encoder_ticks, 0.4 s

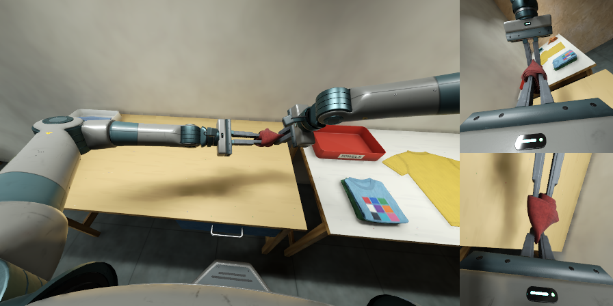R joints 113 44 -118 126 -111 52 -11, 598 -143 1048, 43 27 -86, 87 13 48, 10. L joints 77 40 -97 116 -141 1 -173, 573 -70 1071, 22 -96 -18, -87 -11 -48, 14. Torso joints 750. Base. Head 5 48. Camera 134 7 1473, 66 6 -75, 9 -100 0
3328,2550,709,3485,785,2642,1923,10,2927,2508,939,3365,439,2055,75,14,750,0,0,2048,2106,2594

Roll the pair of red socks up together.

3328,2565,705,3480,789,2639,1908,5,2928,2508,939,3365,439,2055,75,14,750,0,0,2048,2106,2594
